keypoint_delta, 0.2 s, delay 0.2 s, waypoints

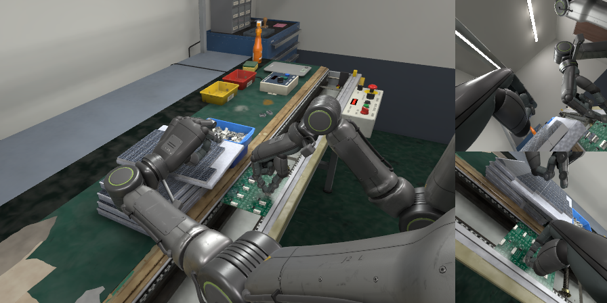R 109 530 698, 3 100 -1, -93 4 36, 0, tips 16 48 146, 20 62 147, 8 54 75, -12 51 66, -26 50 60. L -25 392 705, 52 37 77, -41 90 -16, 0, tips 25 -53 95, 20 -57 148, 7 -52 89, -12 -48 79, -26 -46 72. Camera 543, 0 52 86, 100 -1 0

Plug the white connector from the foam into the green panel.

R499502501505500498497500501t504517493i503484492m500500499r500500500l501500500 L501499500498502500498502501t500500500i500500500m500500500r500500500l500500500
